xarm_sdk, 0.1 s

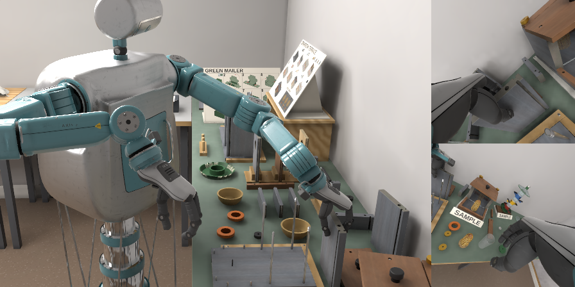R 462 -311 304, 0 0 -100, 100 1 0, 35, tips 15 21 125, 22 72 125, 4 72 125. L 653 108 142, 0 0 -100, -83 -56 0, 17, tips 16 -32 125, 21 -64 125, 4 -63 125. Base. Camera 937 -950 788, -49 80 -36, 85 53 2
right.set_servo_cartesian([461.9, -311.0, 303.8, 179.9, 0.2, 90.5])
right.set_gripper_position(312)
right.move_thumb(14.9, 21.5, 124.7)
right.move_index(21.6, 71.8, 125.4)
right.move_middle(4.1, 71.8, 125.0)
left.set_servo_cartesian([653.1, 108.2, 142.2, -179.9, 0.1, -55.9])
left.set_gripper_position(149)
left.move_thumb(15.6, -31.5, 124.7)
left.move_index(21.0, -63.8, 125.2)
left.move_middle(3.8, -62.8, 125.5)
base.move(0.0, 0.0, 0.0)

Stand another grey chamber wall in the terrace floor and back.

right.set_gripper_position(315)
right.move_thumb(14.8, 21.6, 124.7)
right.move_index(21.5, 71.8, 125.4)
right.move_middle(4.1, 71.8, 124.9)
left.set_servo_cartesian([653.1, 108.1, 142.2, -179.9, 0.1, -55.9])
left.set_gripper_position(2)
left.move_thumb(14.6, -34.0, 124.3)
left.move_index(21.0, -59.3, 125.2)
left.move_middle(3.8, -62.1, 125.4)
